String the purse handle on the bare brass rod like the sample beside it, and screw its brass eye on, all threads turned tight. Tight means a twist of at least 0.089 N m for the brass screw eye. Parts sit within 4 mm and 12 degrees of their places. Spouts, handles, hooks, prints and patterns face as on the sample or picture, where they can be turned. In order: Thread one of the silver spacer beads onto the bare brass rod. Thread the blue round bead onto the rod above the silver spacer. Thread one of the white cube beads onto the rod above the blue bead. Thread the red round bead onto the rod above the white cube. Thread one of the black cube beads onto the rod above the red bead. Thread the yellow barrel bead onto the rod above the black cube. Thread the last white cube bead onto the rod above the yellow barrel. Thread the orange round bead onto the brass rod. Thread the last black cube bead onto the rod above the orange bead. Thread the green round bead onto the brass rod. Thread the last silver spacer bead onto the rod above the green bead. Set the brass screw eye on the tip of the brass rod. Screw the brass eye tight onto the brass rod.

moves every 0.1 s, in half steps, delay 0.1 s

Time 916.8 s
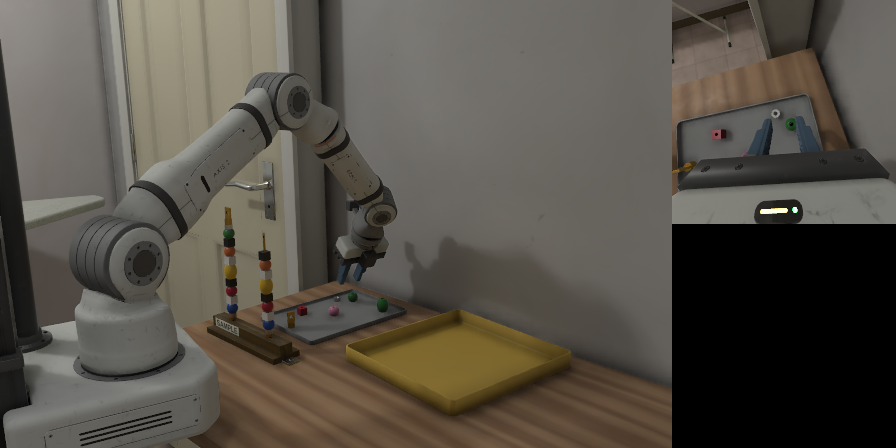C515 R505641670472584547587501549033e474532588

R504502508501502498500
hold
hold
R500500500
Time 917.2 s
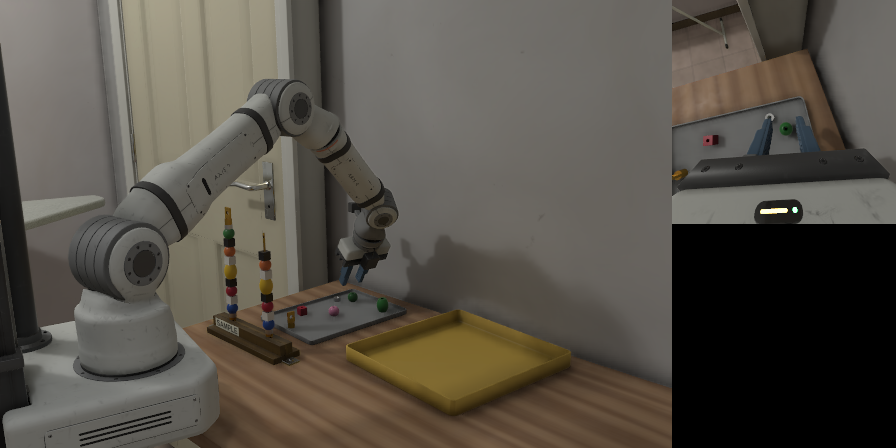C515 R505641671473584548587500549033e475533589

hold
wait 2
R500510500
R502524501
R502536501
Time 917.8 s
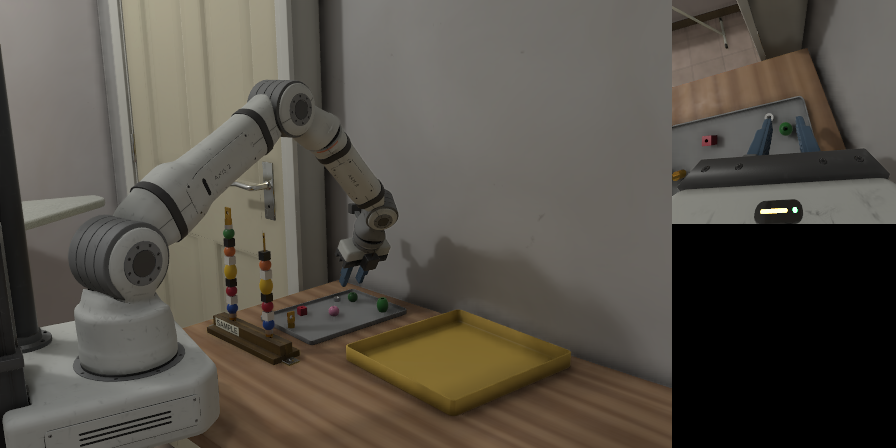C515 R505643671473584548587500549033e475533589

R503538499
R499534497
R500526500
R500514500
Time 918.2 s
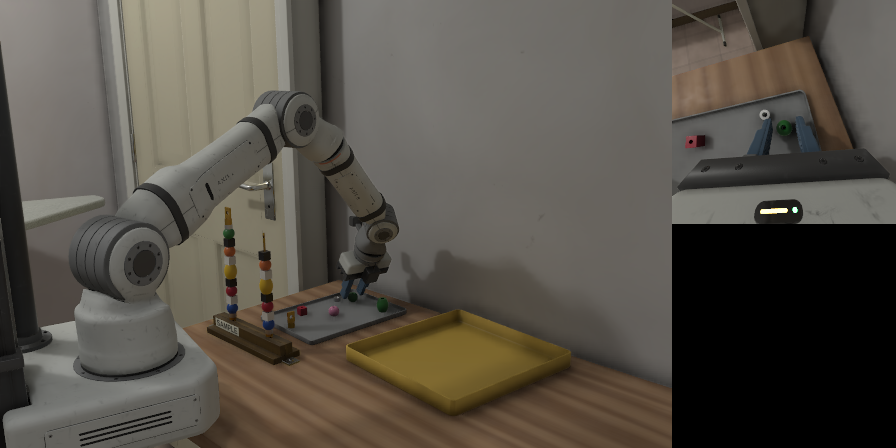C515 R506651671473584548587500549033e477539591

hold
R500498500
R498500499500500500486
hold
R500500500
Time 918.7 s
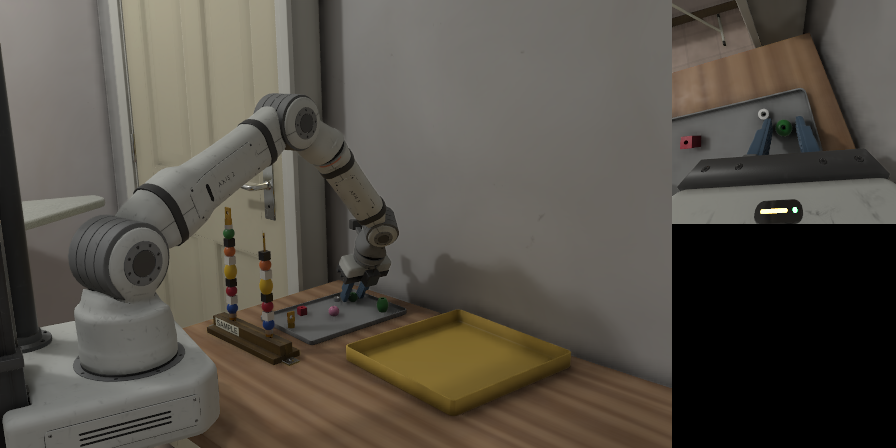C515 R506651671473584548587500549030e477540591

hold
hold
hold
R498484499
R499468494
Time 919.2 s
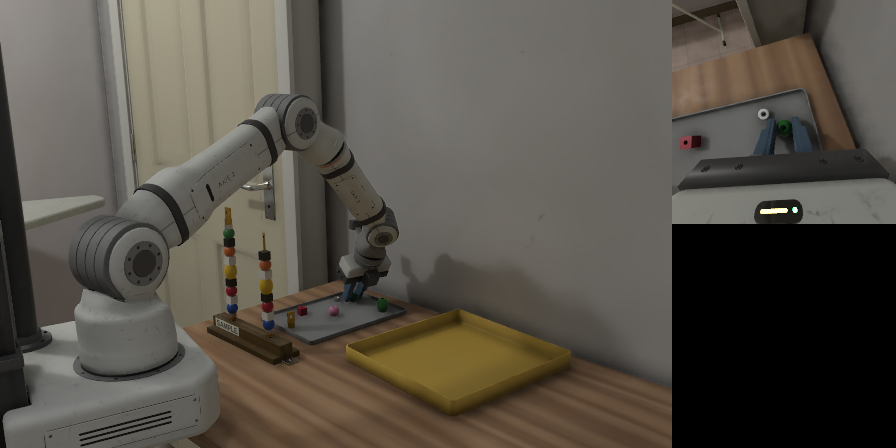C515 R506651671473584548587500549022e477540591

R493448478500498500500
R485440457500496500500
R480430439500496500500
R475428426500496500500
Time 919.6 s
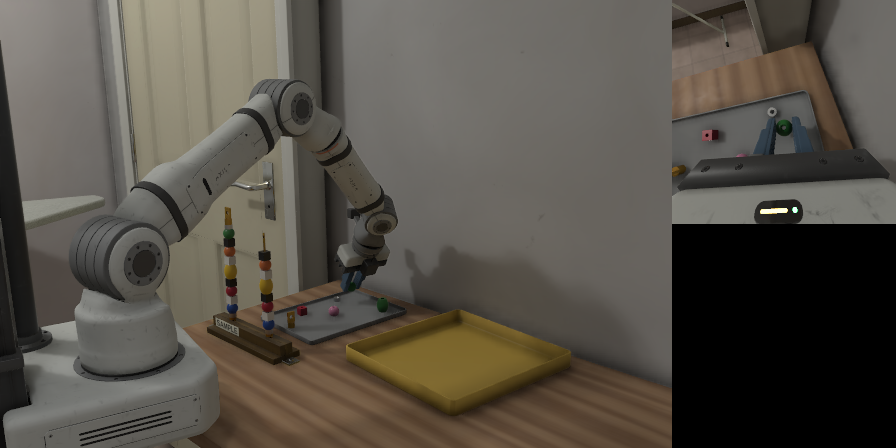C515 R504641665473584547587500550022e474527585

R471428421500494500500
R470430418499494502500
R470432418497494501500
R469432420497492501500
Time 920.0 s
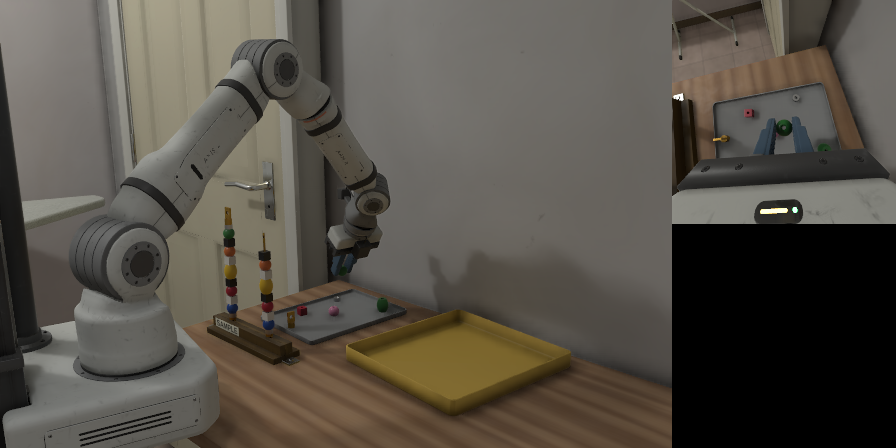C515 R498626649471584547585500552022e468510573

R466432420500492500500
R465434419500494500500
R463434418499494502500
R459436420499492502500
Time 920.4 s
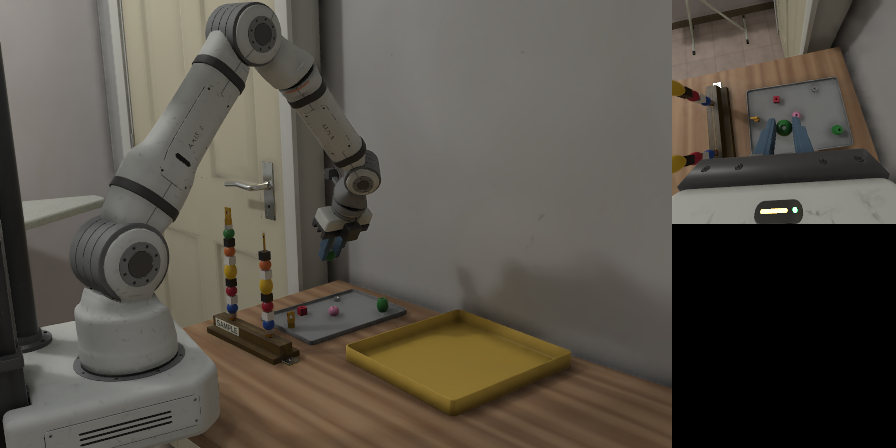C515 R491612633470584546583499556022e459497559

R456438421499492502500
R454440421500492500500
R449440421500494500500
R444444425497494501500
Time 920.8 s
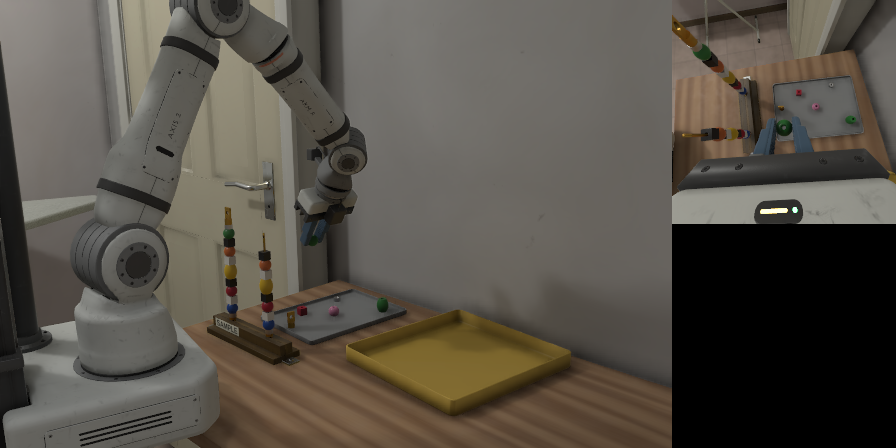C515 R482600617468584544580499560022e447487545

R438452428497492501500
R436462436499492502500
R445474452499494502500
R459484468500496500500
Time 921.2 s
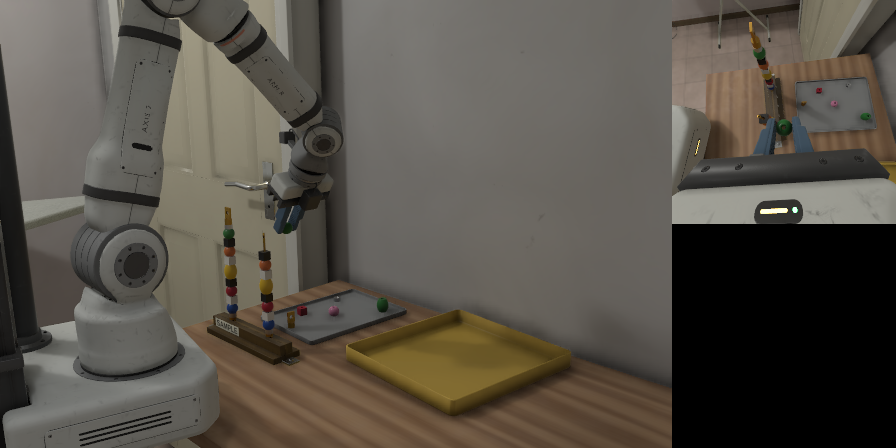C515 R470591603466584542577500563022e433481533

R477494485500496500500
hold
hold
hold
